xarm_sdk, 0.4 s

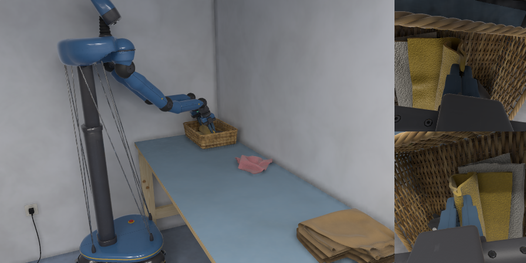R 703 -32 101, 34 -3 -94, -94 8 -34, 11. L 724 212 100, 34 -3 -94, 94 -8 34, 5. Base. Camera -343 -2194 788, 38 88 -28, 91 -41 -5
right.set_servo_cartesian([703.2, -31.6, 101.1, -160.1, 0.1, -95.1])
right.set_gripper_position(96)
left.set_servo_cartesian([724.1, 212.1, 100.0, 160.1, -0.1, 85.0])
left.set_gripper_position(46)
base.move(0.0, 0.0, 0.0)

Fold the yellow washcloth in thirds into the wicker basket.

right.set_servo_cartesian([685.8, -30.4, 91.1, -163.4, 0.3, -95.4])
right.set_gripper_position(58)
left.set_servo_cartesian([708.3, 212.7, 90.1, 163.8, 0.0, 84.6])
left.set_gripper_position(38)
base.move(0.0, 0.1, 0.0)
